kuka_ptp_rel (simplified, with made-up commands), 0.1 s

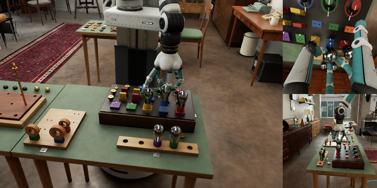R joints -35 39 104 0 36 -20, 497 308 195, 1 1 -100, 57 82 1, 36, tips 0 -26 146, 99 -32 141, 15 21 146, -15 21 146, -90 -29 145. Torso joints 812. Base. Camera 1265 424 633, -82 -23 -53, -29 96 3

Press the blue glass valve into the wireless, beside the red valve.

PTP_REL {A1 0.00, A2 0.78, A3 -0.02, A4 0.00, A5 -0.76, A6 -0.01}
GRIP(20.3)
